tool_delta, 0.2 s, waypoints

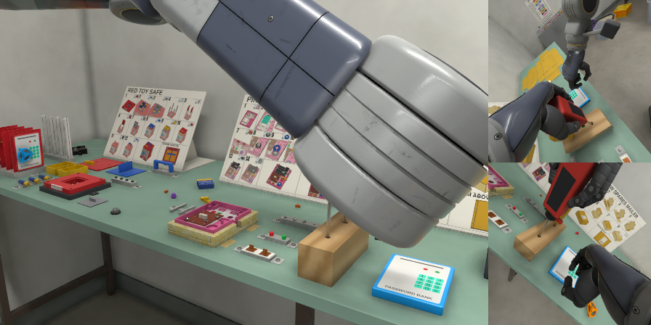R 220 299 630, 0 100 0, 42 0 91, 4, tips 18 33 106, 18 61 108, 6 44 74, -10 40 66, -21 39 59. L 154 197 749, -5 100 -3, -77 -2 64, 36, tips 16 -21 124, 21 -72 126, 4 -72 126, -11 -71 120, -28 -68 110. Base. Camera 428, 0 27 96, 100 1 0

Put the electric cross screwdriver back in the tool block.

R500500500500500500501t500499500i501500500m500500500r500501500l500500500 L500500505500500500485t504457483i499525492m500511496r500506498l500500500 B500500500
